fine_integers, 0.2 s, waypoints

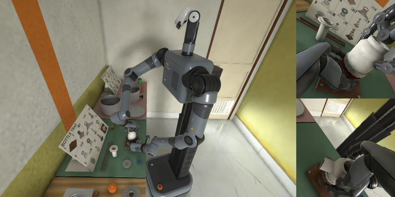R 369 -76 129, 1 2 -100, -99 -10 -1, 54, tips 17 11 124, 27 82 125, 6 82 125, -14 43 56. L 368 -65 41, 0 -93 -37, -99 -5 12, 35, tips 17 -12 124, 27 -82 125, 6 -45 63, -14 -42 57. Base. Camera 501 663 930, -28 -79 -54, -95 30 4
36860,-7641,12919,-23172,20905,113,5428,1716,1149,12364,2677,8214,12454,560,8241,12461,-1355,4275,5646,36774,-6483,4116,15613,-13719,9269,3518,1665,-1182,12354,2672,-8177,12506,560,-4523,6319,-1351,-4243,5708,0,0,0

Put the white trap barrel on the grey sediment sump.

36783,-7802,12895,-12703,28527,-25,3920,2009,4154,11758,2576,6603,12256,560,6738,12156,-1340,4239,5677,36807,-6633,4088,15551,-13880,9196,1970,2132,-4397,11647,2373,-4985,11714,560,-4525,6310,-1335,-4207,5728,1,-2,8
